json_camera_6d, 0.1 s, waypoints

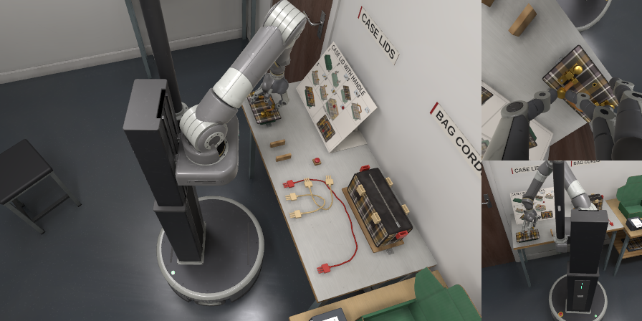R 153 -264 1648, 1 54 84, -87 -41 27, 13, tips 0 -20 176, 30 95 176, 0 16 177, -30 96 176. Base. Camera 2164, -1 -54 -84
{"arm": {"position": [0.153, -0.264, 1.648], "rotation": [-0.489, 0.734, -0.472, -0.872, -0.408, 0.270], "gripper": 0.013, "thumb": [0.000, -0.020, 0.176], "index": [0.030, 0.095, 0.176], "middle": [0.000, 0.016, 0.177], "ring": [-0.030, 0.096, 0.176]}, "base": [0.000, 0.000, 0.000]}

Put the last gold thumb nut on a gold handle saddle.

{"arm": {"position": [0.149, -0.249, 1.658], "rotation": [-0.502, 0.728, -0.467, -0.865, -0.417, 0.279], "gripper": 0.000, "thumb": [0.000, -0.011, 0.173], "index": [0.030, 0.095, 0.176], "middle": [0.000, 0.003, 0.172], "ring": [-0.030, 0.096, 0.176]}, "base": [0.000, 0.000, 0.000]}
